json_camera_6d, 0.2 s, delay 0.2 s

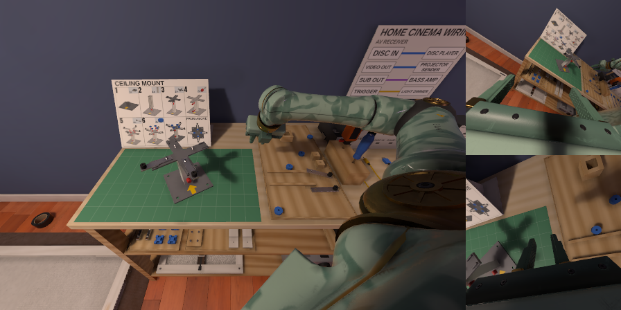R 87 -53 610, -10 32 94, 99 9 8, 30. L -420 259 34, 1 -23 97, 93 -35 -9, 110. Base. Head -40 43. Camera 531, 0 -74 -68
{"right": {"position": [0.087, -0.053, 0.610], "rotation": [0.060, -0.942, 0.330, 0.993, 0.090, 0.079], "gripper": 0.030}, "left": {"position": [-0.420, 0.259, 0.034], "rotation": [-0.359, -0.908, -0.216, 0.933, -0.347, -0.093], "gripper": 0.110}, "base": [0.000, 0.000, 0.000], "head": [-0.689, 0.743]}

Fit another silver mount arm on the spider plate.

{"right": {"position": [0.203, -0.028, 0.623], "rotation": [0.156, -0.940, 0.303, 0.985, 0.126, -0.117], "gripper": 0.030}, "left": {"position": [-0.420, 0.259, 0.034], "rotation": [-0.359, -0.908, -0.216, 0.933, -0.347, -0.092], "gripper": 0.110}, "base": [0.000, 0.000, 0.000], "head": [-0.689, 0.743]}
